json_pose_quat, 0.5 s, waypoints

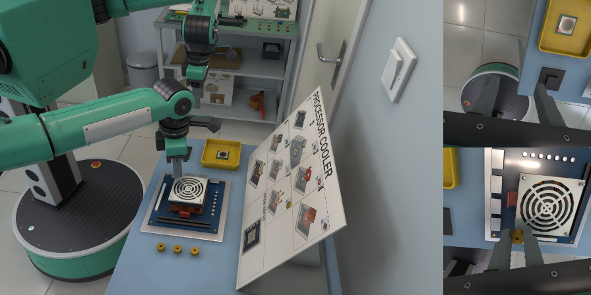R 608 -172 88, 0 -1 -100, 51 -86 1, 17. L 552 73 139, 0 -1 -100, 25 -97 1, 48. Camera 909 -685 675, -26 71 -66, 93 37 4
{"right": {"position": [0.608, -0.172, 0.088], "rotation": [0.005, 0.964, 0.266, 0.001], "gripper": 0.017}, "left": {"position": [0.552, 0.073, 0.139], "rotation": [0.006, 0.992, 0.128, -0.002], "gripper": 0.048}}

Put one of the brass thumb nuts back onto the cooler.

{"right": {"position": [0.608, -0.173, 0.079], "rotation": [0.005, 0.965, 0.263, 0.002], "gripper": 0.010}, "left": {"position": [0.552, 0.072, 0.139], "rotation": [0.001, 0.991, 0.130, -0.003]}}
